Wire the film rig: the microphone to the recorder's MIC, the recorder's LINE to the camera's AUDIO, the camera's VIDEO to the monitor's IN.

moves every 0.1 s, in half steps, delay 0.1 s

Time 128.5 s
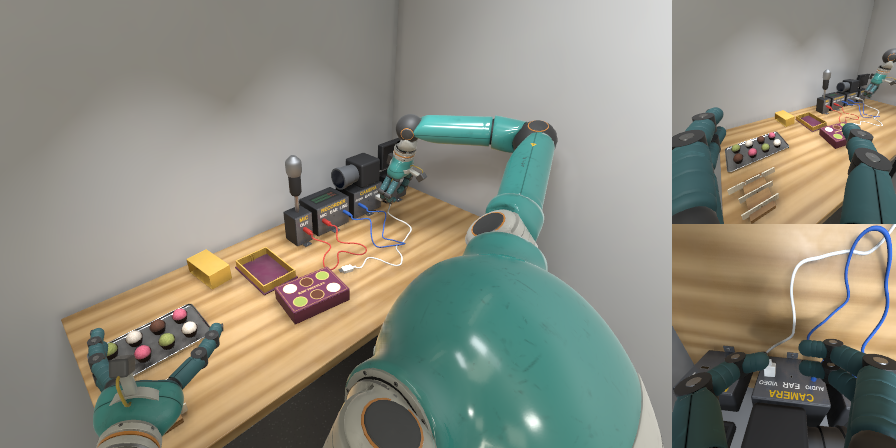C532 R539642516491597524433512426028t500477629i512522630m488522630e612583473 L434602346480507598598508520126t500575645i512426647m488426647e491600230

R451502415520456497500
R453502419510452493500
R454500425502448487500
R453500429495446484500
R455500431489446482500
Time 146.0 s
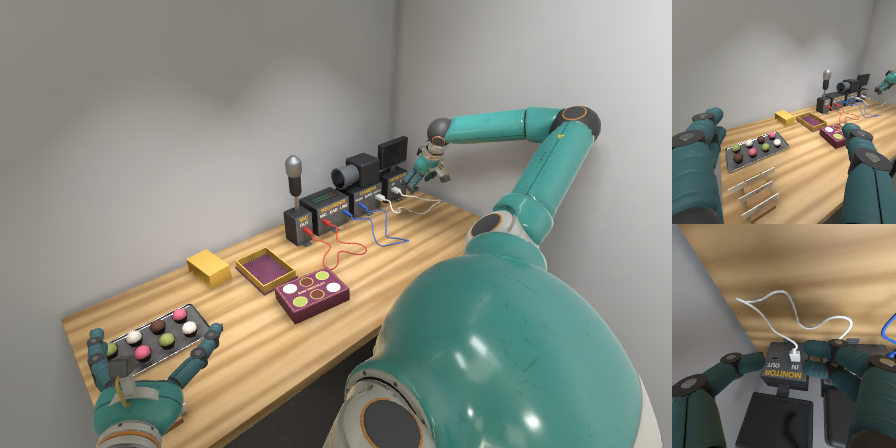C532 R561636527494582557416527452036t500473629i512526630m488526630e626569454 L434602346480507598598508520126t500575645i512426647m488426647e491600230

R509480462522500501500
R506490479510500500500
hold
hold
hold
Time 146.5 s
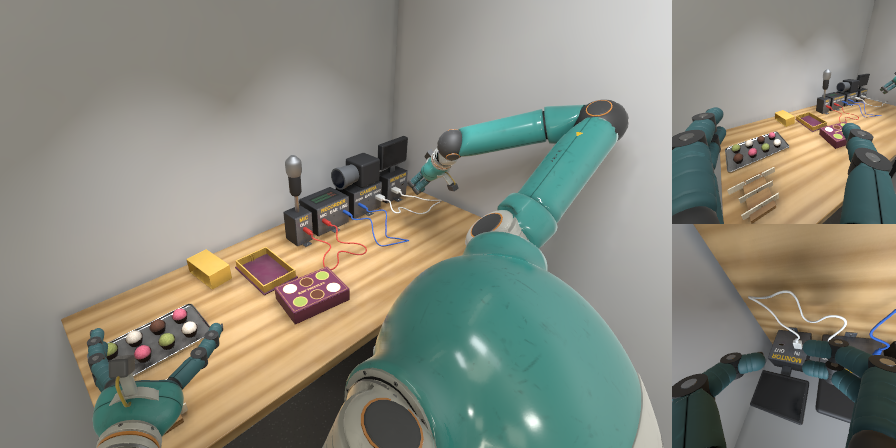C532 R563633521494575565416532455036t500473629i512526630m488526630e628566448 L434602346480507598598508520126t500575645i512426647m488426647e491600230

hold
hold
hold
hold
hold
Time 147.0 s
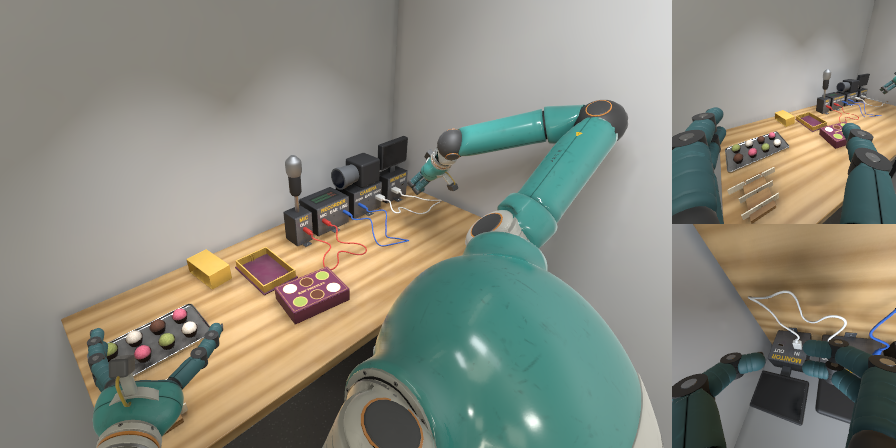C532 R563633521494576565416532455036t500473629i512526630m488526630e628566448 L434602346480507598598508520126t500575645i512426647m488426647e491600230

hold
hold
hold
hold
hold
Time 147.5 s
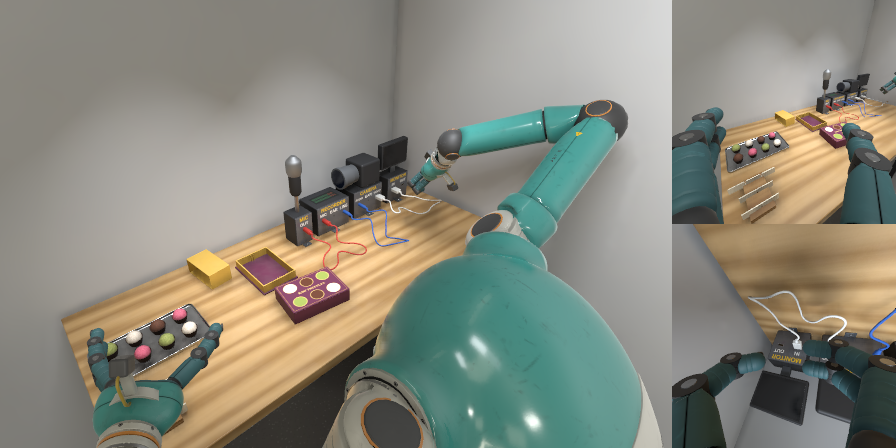C532 R563633521494576565416532455036t500473629i512526630m488526630e628566448 L434602346480507598598508520126t500575645i512426647m488426647e491600230

done
